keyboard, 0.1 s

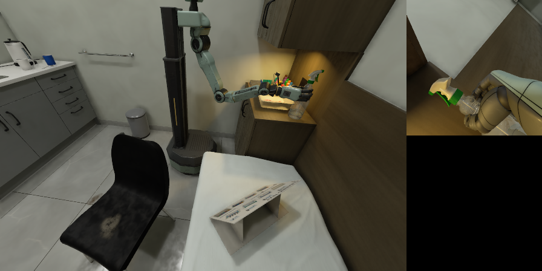R 679 346 932, 96 1 29, 29 0 -96, 31, tips 19 26 149, 27 75 150, 5 77 150, -16 80 145. Base. Camera 1375, 2 62 78, 100 -3 0

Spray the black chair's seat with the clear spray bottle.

> e3 x15
